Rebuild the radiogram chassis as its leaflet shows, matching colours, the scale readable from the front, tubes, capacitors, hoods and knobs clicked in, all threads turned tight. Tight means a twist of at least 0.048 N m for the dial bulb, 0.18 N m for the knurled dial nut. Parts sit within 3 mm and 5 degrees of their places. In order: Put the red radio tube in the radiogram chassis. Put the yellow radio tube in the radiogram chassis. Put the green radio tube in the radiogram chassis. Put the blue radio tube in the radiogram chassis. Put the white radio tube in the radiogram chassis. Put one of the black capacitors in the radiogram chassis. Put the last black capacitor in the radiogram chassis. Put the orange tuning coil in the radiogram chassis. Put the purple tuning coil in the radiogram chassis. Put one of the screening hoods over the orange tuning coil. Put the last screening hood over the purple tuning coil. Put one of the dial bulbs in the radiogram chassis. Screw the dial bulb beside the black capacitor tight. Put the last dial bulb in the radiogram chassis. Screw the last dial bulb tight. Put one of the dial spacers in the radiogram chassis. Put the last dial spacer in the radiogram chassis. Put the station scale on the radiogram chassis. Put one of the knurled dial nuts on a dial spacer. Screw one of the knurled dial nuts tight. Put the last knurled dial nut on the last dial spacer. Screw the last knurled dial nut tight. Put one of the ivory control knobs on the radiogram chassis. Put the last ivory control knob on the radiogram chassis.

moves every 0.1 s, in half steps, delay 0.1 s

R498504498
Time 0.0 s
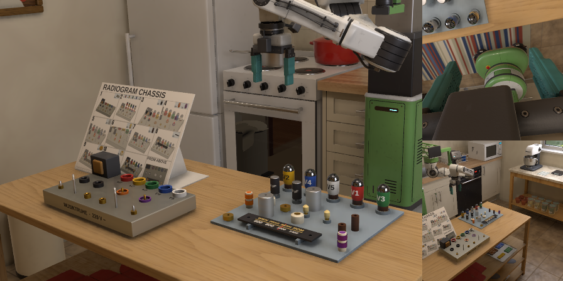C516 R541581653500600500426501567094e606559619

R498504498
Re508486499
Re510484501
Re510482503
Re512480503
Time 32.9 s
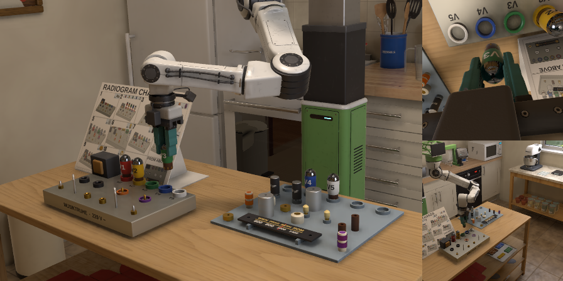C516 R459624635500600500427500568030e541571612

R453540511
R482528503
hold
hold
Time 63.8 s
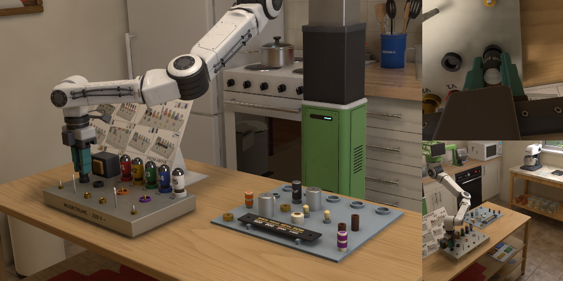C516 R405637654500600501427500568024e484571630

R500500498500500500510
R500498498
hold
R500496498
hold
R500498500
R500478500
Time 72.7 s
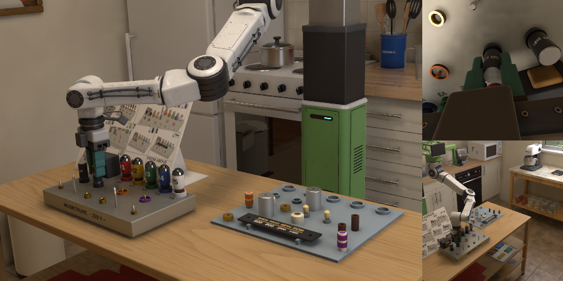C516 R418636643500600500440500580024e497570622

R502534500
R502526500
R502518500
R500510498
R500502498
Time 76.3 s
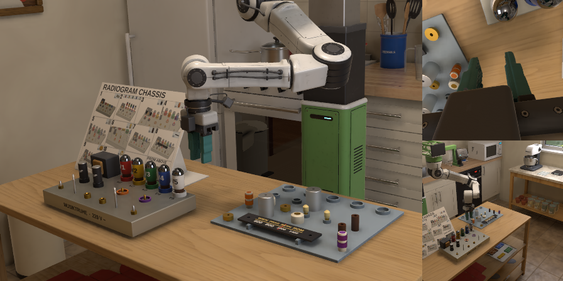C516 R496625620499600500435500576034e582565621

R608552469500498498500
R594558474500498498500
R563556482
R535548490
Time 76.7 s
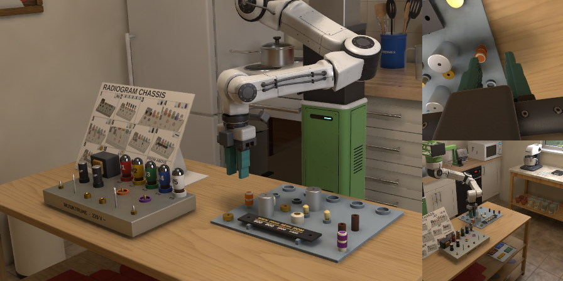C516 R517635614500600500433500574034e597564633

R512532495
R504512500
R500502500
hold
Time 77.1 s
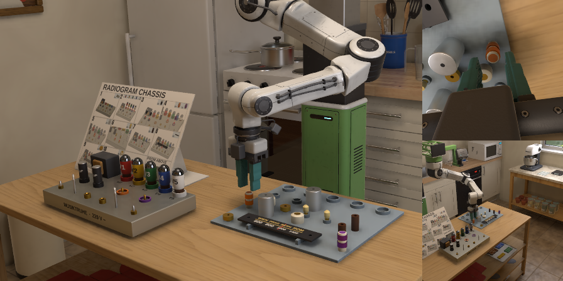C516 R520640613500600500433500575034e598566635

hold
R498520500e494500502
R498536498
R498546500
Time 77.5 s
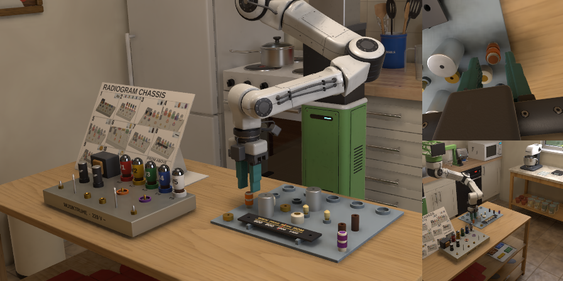C516 R520644613500600500433500574034e597566635

R500546500500500500481
R498530500
R500514500
hold
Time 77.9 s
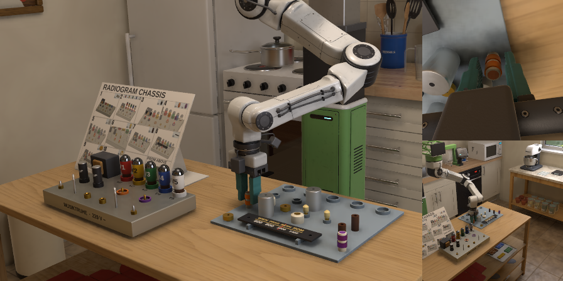C516 R520650613500600500433500575019e596570636

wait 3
R500502500500500500497
hold
hold
R498476500
R492446503
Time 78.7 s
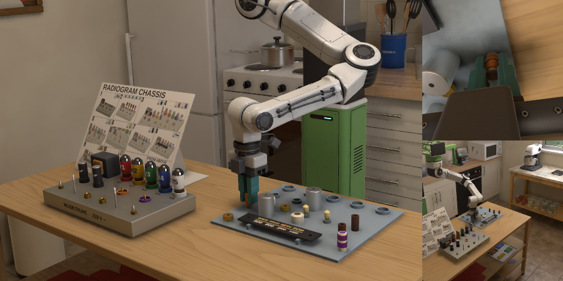C516 R520650613500600500433500574017e596569636

R472416504500498500500
R448402507
R421404513500498500500e446472437
R401416517500498500500e421478427
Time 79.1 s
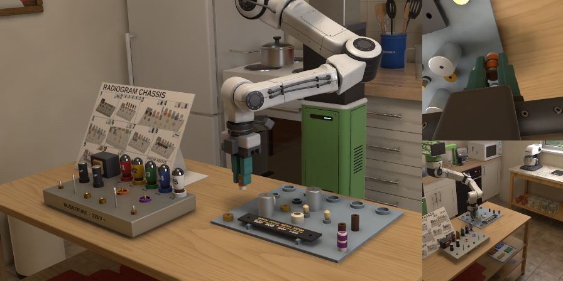C516 R512632614500600500432500574017e591563628

R385434520502496500500e397492427
R377450520502496500500e381498432
R371466522500496500500e370500440
R369476521e364500451
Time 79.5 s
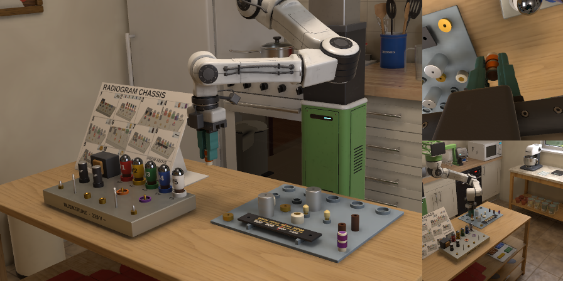C516 R485618619501600500430500572017e567562614

R367488523500496502500e363500463
R367500521500496502500e362498475
R367516521500496502500
R369530521500496500500
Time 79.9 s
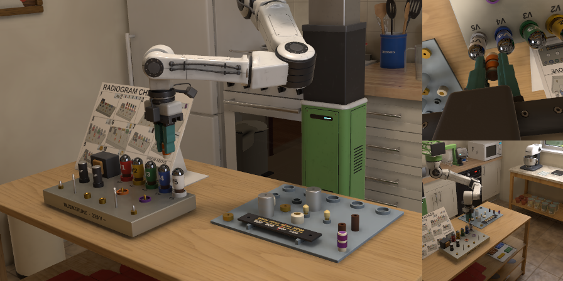C516 R461616623500600500429500570017e539563609

R383552518500496500500
R403568514
R440570508498498502500
R472560504e477518514
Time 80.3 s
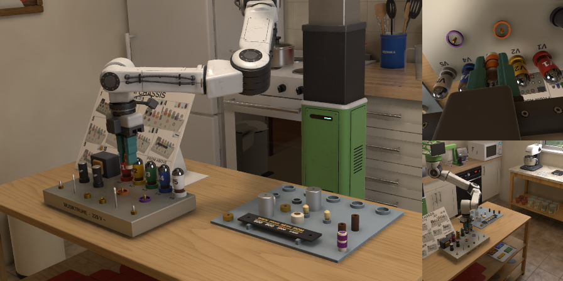C516 R439627626501600501427500569017e519568613

R492538499e496506504
hold
hold
hold
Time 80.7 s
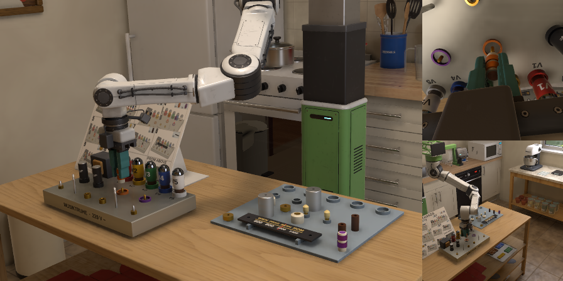C516 R436633627500600500427500568017e518569614

R500512500
R500524500
R500526500
R500522500
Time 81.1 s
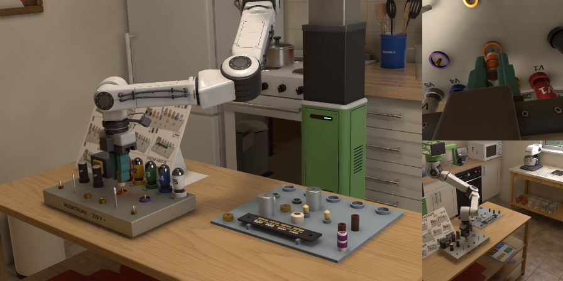C516 R436636627500600500427500568017e518571615

R500520500
R500520500
R500518500
R500516500
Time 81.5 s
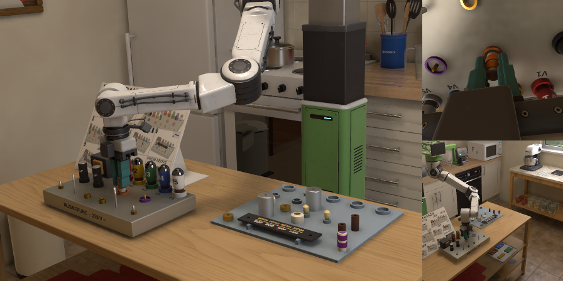C516 R436640626500600500427500568017e518572616

R500512500
hold
hold
R500502500
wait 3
R500504500500500500510
hold
hold
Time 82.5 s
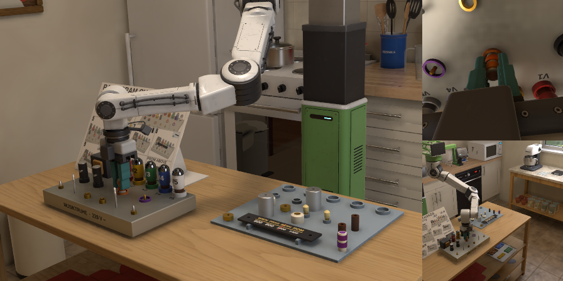C516 R436641626500600500427500568017e518573616

hold
hold
R500498502
R500478502
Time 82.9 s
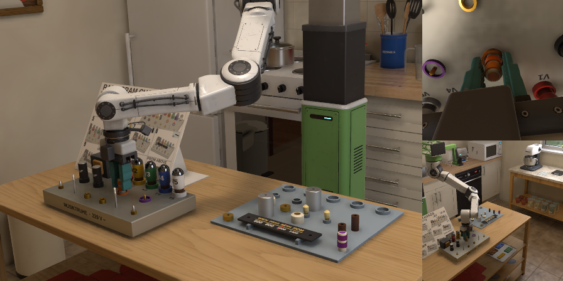C516 R436641627500600500427500568027e518573616

R502456500
R508448493
R519452489500500500506
R546462471e549478479
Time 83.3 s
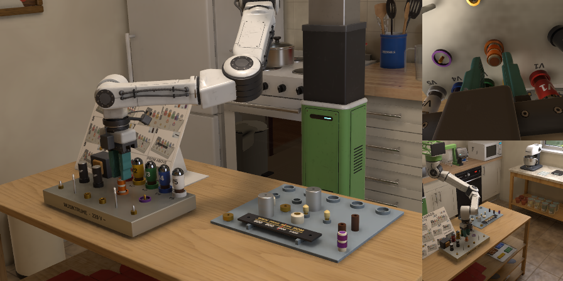C516 R438631626500600500427500568027e520569613

R575470453e579480479
R598482437e603484483
R608488433e612486491
R612494431e614484497
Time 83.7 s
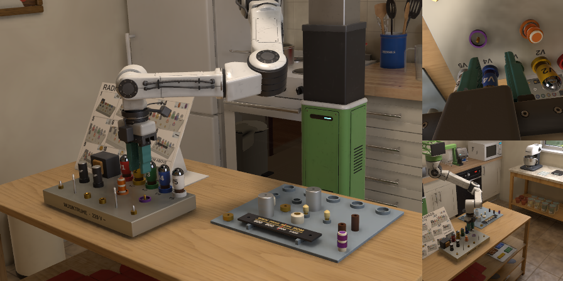C516 R459626612500600500427500568033e539566610

R614496430e611484505
R614500430e607484511
R612502431e601484517
R612504431e594484522
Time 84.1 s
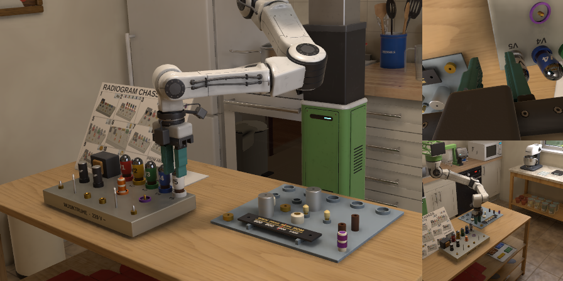C516 R480626599500600500427500568033e561564612

R612504429e588484526
R614506430e580484527
R612508431e572482527
R612510431e564484528
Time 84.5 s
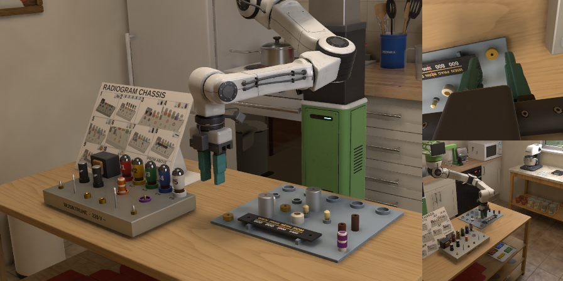C516 R503626585500600500427500568033e578561618

R612512429e556482526
R612514431
R612514431
R612516431
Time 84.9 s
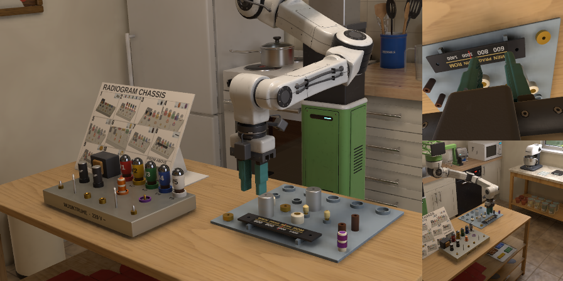C516 R529629568500600500427500568033e588559623

R612518431e523490513
R610522433e514490507
R610524433e504492500
R606530435e494498494
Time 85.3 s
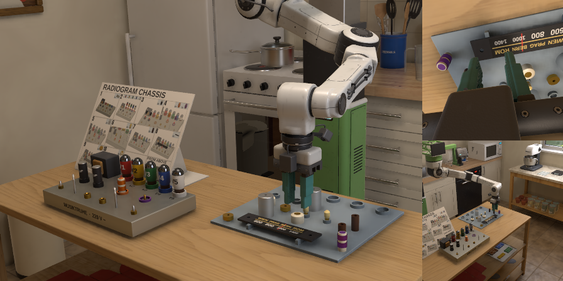C516 R552633554500600501427499568033e591558625

R596534440e483502489
R569538455
R542536473
R517524489
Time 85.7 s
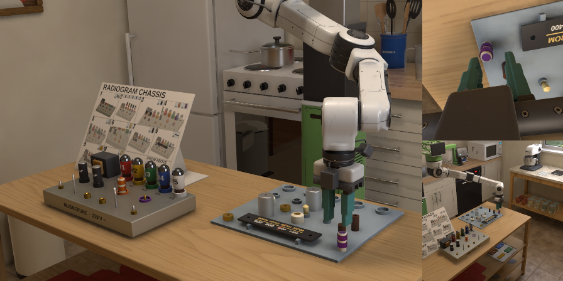C516 R565640546500600501427499568033e586560623

hold
hold
R500502500
hold
R500510500
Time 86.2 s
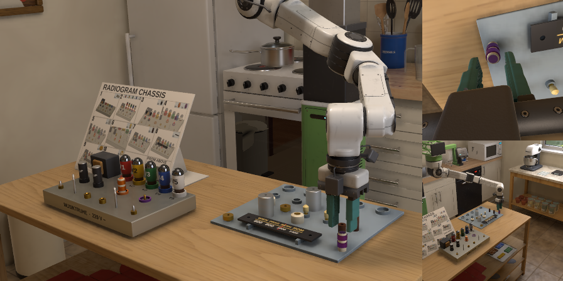C516 R566641546500600500427500568033e586560623

R498526502
R496540502
R498548502
R500540500500500500481
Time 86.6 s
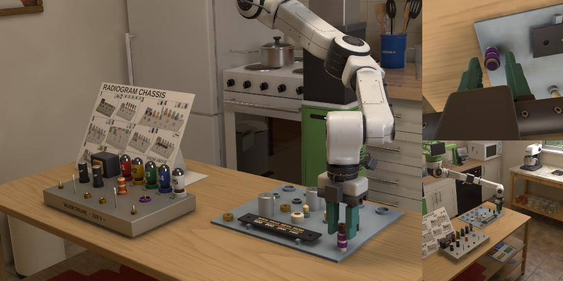C516 R565649546500600500427500568033e583563622

R500522500
R500506500
R500502500
hold
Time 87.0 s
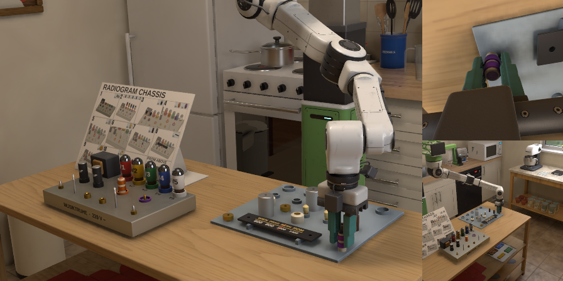C516 R565650546500600500427500568018e582565622

hold
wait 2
R492484505
R479464511
R452452527e535476512
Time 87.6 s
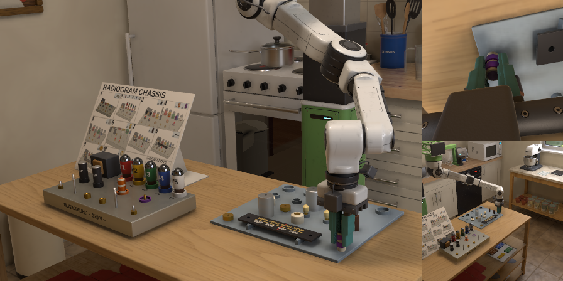C516 R563646547500600500427500568017e584563623

R421454545500500500500e533478512
R398458559e525484510
R388464565e510490503
R384470568e498494496
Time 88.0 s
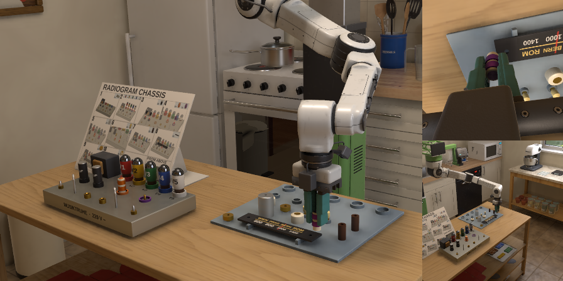C516 R547638556500600499427501568017e589560625

R380474568e485498489
R380478568e475500482
R380480568e467502478
R380482568e458504475
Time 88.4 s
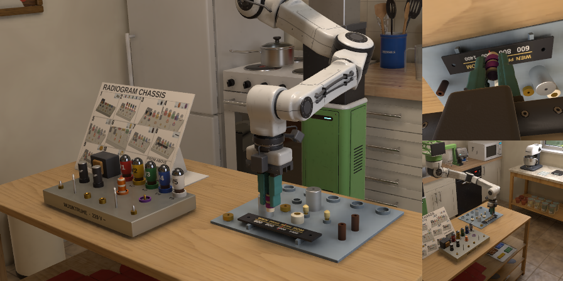C516 R520632572500600500427501568017e585561622

R380484568e448506471
R382486568e440506470
R380488570e430506469
R380492570e422508469
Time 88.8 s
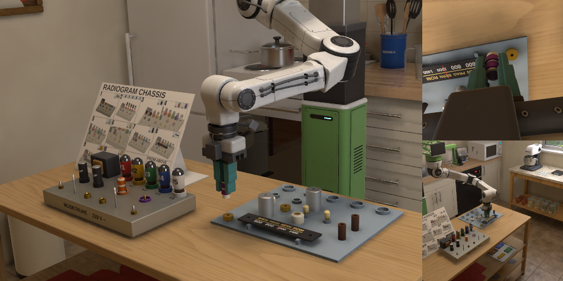C516 R499629585500600500427500568017e572562616

R380494568e414510472
R382498568e406510476
R382502568e401510480
R384510566e397510487
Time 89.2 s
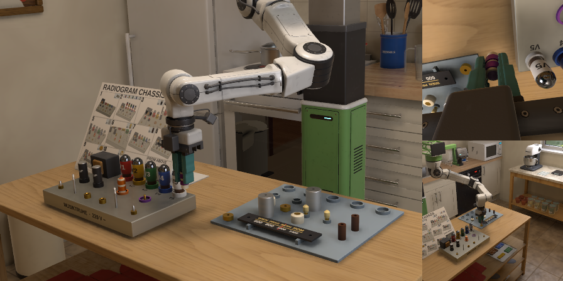C516 R474628599501600500427500568017e552565611

R394516561e401512494
R421524547e426512501
R450530529
R477522514
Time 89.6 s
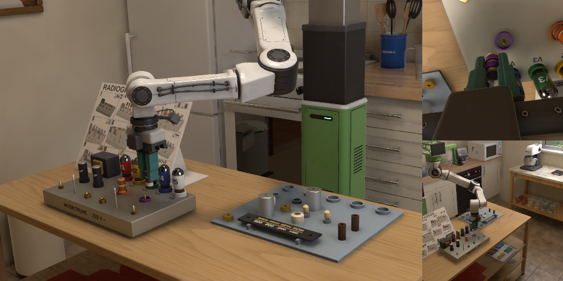C516 R455631610501600500427501568017e536568611

hold
hold
hold
hold
R500512500
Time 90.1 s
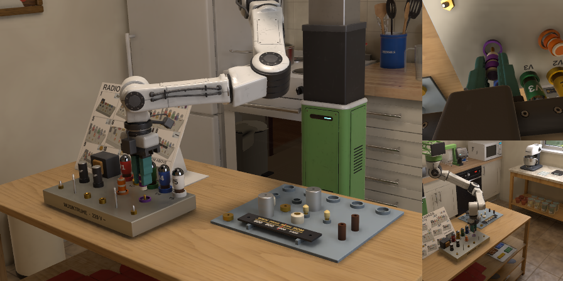C516 R453633611500600500427500568017e535568611

R500522500
R502524500
R502520500
R500520500
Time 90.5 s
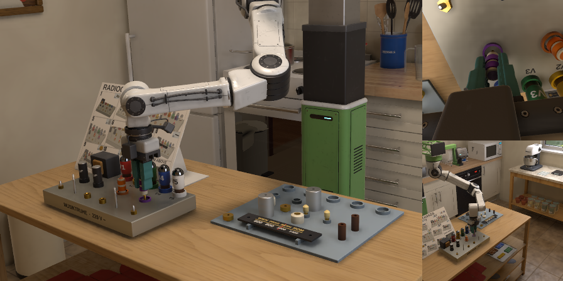C516 R453637611500600500427500568017e535570612

R500520502
R500520500
R500516500
R500512500
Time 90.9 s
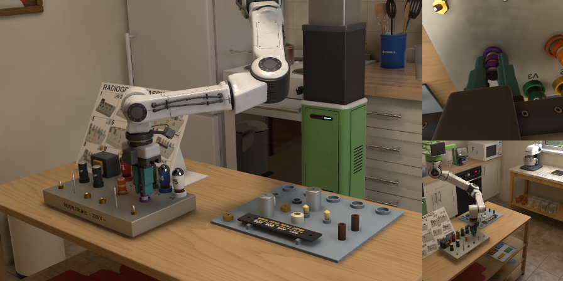C516 R453641611500600500427500568017e535572613

hold
hold
R500502500500500500510
hold
R500502500500502500500
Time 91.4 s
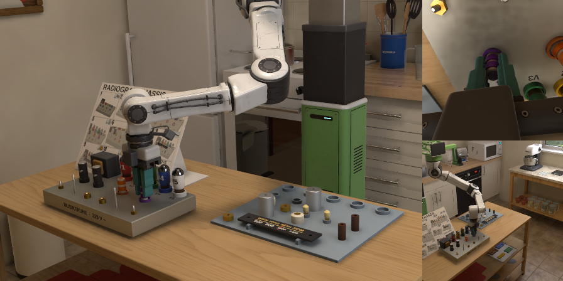C516 R453641611500600500427500568019e535572613

hold
hold
R500498500
R500478500500498500500
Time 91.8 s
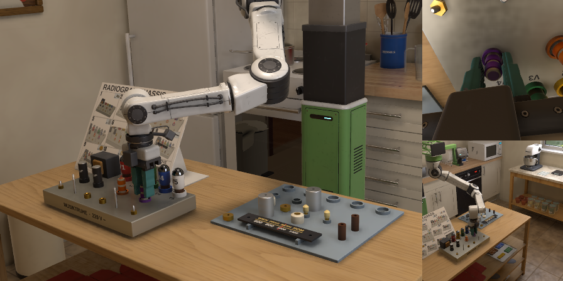C516 R453641611500600500427500569027e535572613

R502454500500498500527
R512436499e515464481
R528430496
R559434490
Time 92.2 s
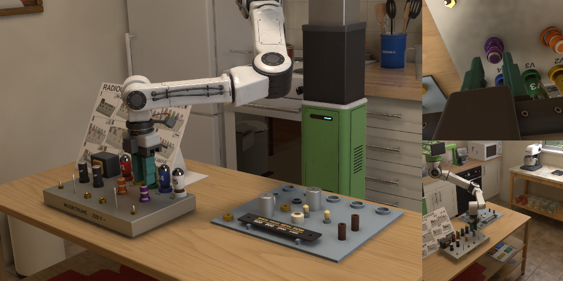C516 R455629611500600500427500568033e538566610

R591448486
R613466483
R621482480e619482518
R625494480e622482528
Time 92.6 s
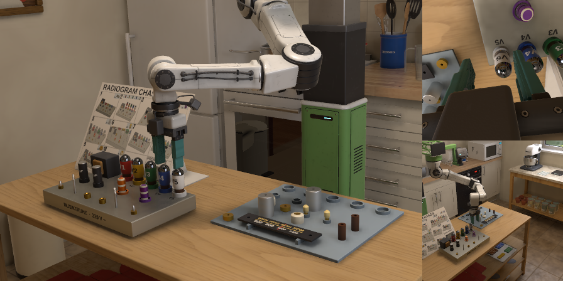C516 R477620607500600500427500568054e559563612

R627502480e621486538
R625512482e615490549
R625518482e610492557
R623528482e600492562
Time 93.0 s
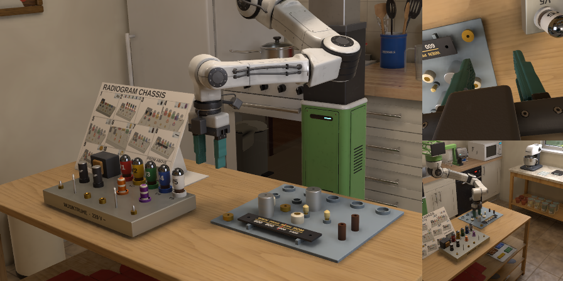C516 R503622603500600500427500568054e584561622

R619536480e591496566
R607550483e574500563
R591560486
R561560490
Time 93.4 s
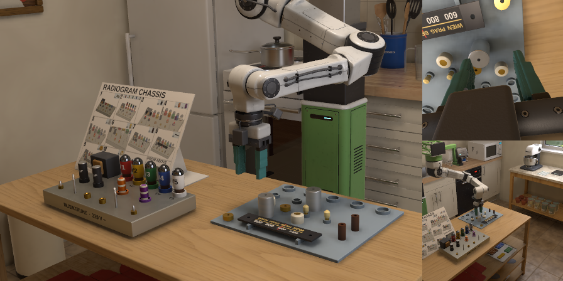C516 R525631600500600500427500568054e599562635

R532548496
R510530499
R502512500
hold
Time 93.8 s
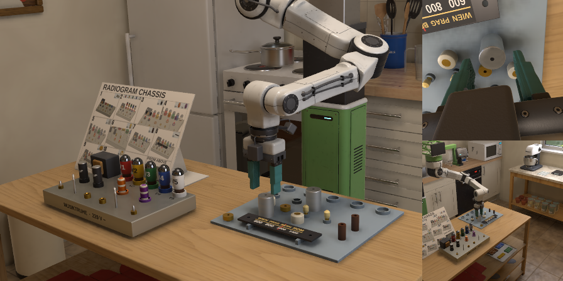C516 R529638599500600500427500568054e601564638

hold
R500502500
R500504500
R500518500
R500532500
R500538500
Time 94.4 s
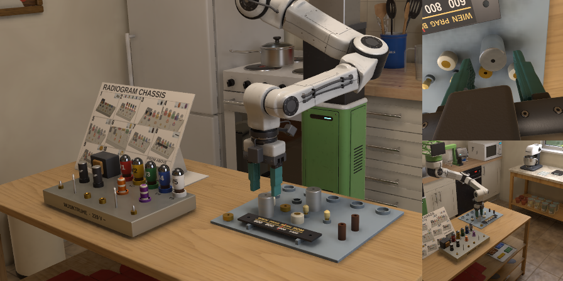C516 R529642599500600500427500568054e600566638

R500536500500500500477
R500524500
R500512500
hold
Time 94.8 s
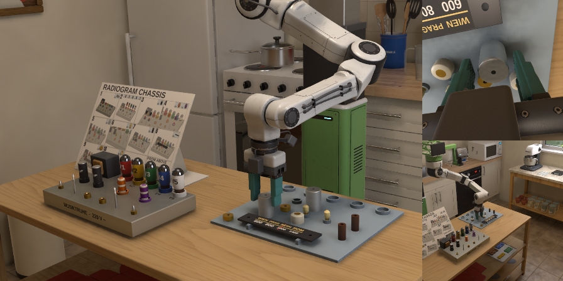C516 R529645599500600500427500568047e599568639

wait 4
R500502500500500500490
hold
hold
R496478502
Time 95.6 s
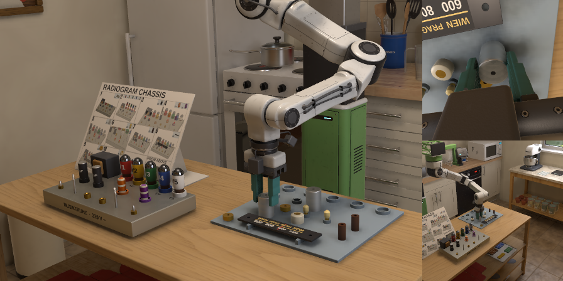C516 R529646599500600500427500568038e599568639

R488450505
R467426510e496464472
R439416518e479464455
R415418526500500500500e458474445
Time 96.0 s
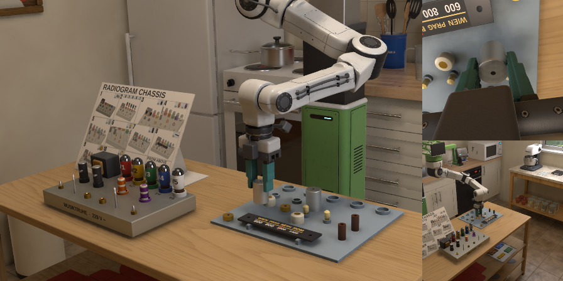C516 R520629601500600500427500568038e598563634

R402428528e440484438
R390440533e423490433
R386450534e407492432
R382458536e400494436
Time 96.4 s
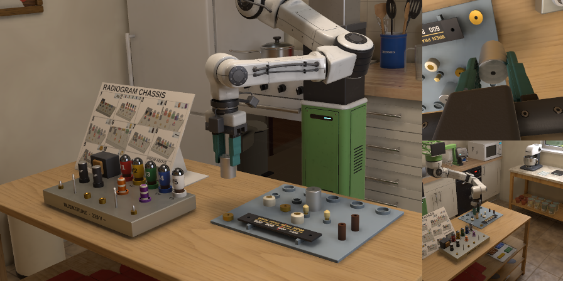C516 R501618607500600500427500568038e582561620

R382464534e390494443
R380470536e382494450
R378476536e377494458
R376484536e374496468
